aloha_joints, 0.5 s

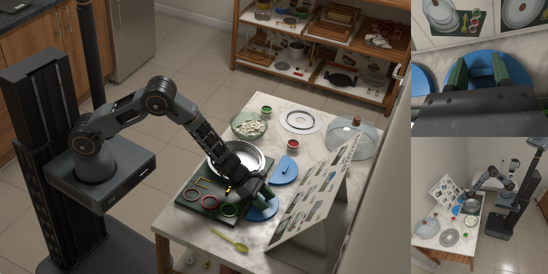R joints -28 46 99 43 -25 152, 632 243 38, 82 11 -56, 12 -99 -1, 43. Torso joints 505. Base. Camera 1043 -747 1222, -43 63 -65, 82 58 2
[-0.489, 0.810, 1.720, 0.756, -0.437, 2.656, 0.46, 0.505, 0.000, 0.000, 0.000]

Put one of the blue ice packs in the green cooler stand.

[-0.510, 0.680, 1.763, 0.951, -0.382, 2.466, 0.36, 0.505, 0.000, 0.000, 0.000]
